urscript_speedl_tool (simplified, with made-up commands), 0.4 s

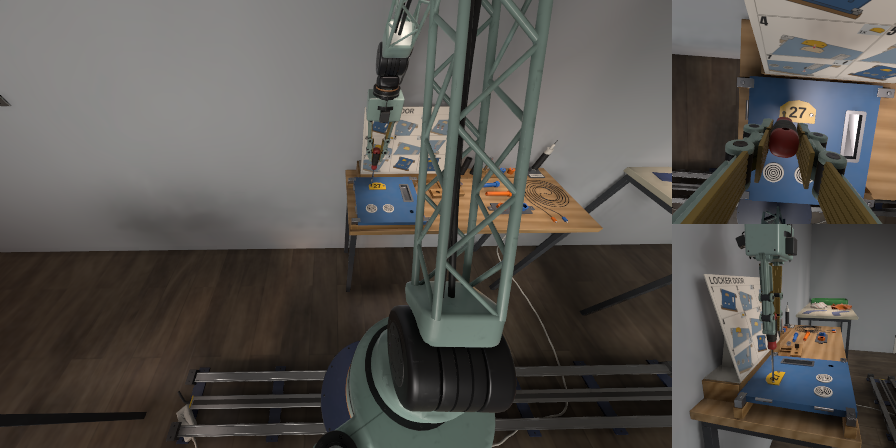R 170 546 832, 0 100 1, 100 0 -5, 31. Base. Camera 774, 0 77 64, 100 0 0

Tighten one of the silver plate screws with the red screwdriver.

speedl(in_tool([0.000, 0.002, -0.020, 0.03, 0.00, -0.16]), a=5)
rq_move(224)
set_base([0.000, 0.000, 0.000])
